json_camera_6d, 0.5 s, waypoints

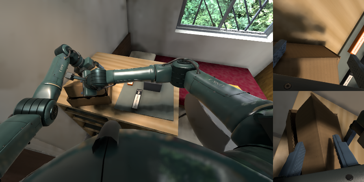R -276 -20 543, -67 13 73, -9 -99 9, 50. L -247 -98 663, 45 40 80, 87 -40 -29, 110. Base. Head -12 50. Camera 540, 0 -64 -77
{"right": {"position": [-0.276, -0.020, 0.543], "rotation": [-0.738, 0.007, -0.674, -0.093, -0.991, 0.092], "gripper": 0.050}, "left": {"position": [-0.247, -0.098, 0.663], "rotation": [-0.209, -0.823, 0.528, 0.868, -0.405, -0.288], "gripper": 0.110}, "base": [0.000, 0.000, 0.000], "head": [-0.208, 0.874]}

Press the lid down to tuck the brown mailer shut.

{"right": {"position": [-0.275, -0.003, 0.561], "rotation": [-0.742, 0.009, -0.671, -0.091, -0.992, 0.087], "gripper": 0.050}, "left": {"position": [-0.247, -0.097, 0.663], "rotation": [-0.212, -0.821, 0.530, 0.867, -0.408, -0.286], "gripper": 0.110}, "base": [0.000, 0.000, 0.000], "head": [-0.208, 0.874]}
